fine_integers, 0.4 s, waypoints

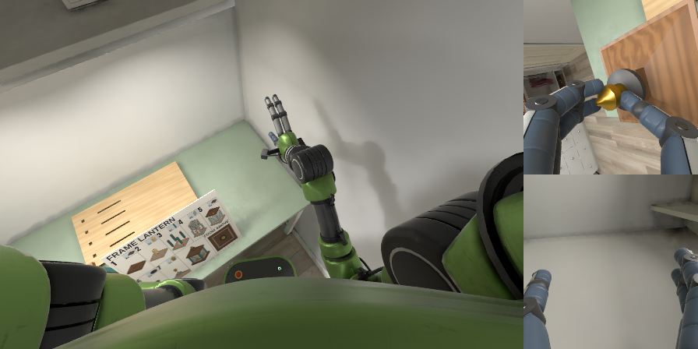R 529 -101 485, 96 25 -7, 7 2 100, 126, tips 0 -75 146, 12 74 147, -12 74 147. L 129 608 276, 4 64 -76, -3 -76 -64, 17, tips 0 18 145, 12 -16 146, -12 -17 146. Base. Head -8 64. Camera 93 -8 1017, 43 -6 -90, -14 -99 0
52881,-10068,48458,11242,14586,13538,12610,0,-7493,14555,1152,7373,14670,-1151,7373,14670,12928,60807,27583,-24407,601,-321,1701,0,1771,14476,1151,-1590,14597,-1152,-1689,14588,0,0,0,-1381,11177

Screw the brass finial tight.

52852,-9999,48410,11242,14588,13535,12610,0,-7483,14560,1152,7360,14675,-1151,7360,14675,12578,61074,27616,-21316,13185,-4825,215,0,-533,13392,1152,92,13906,-1152,-91,13909,8,-7,-1,-1387,11149
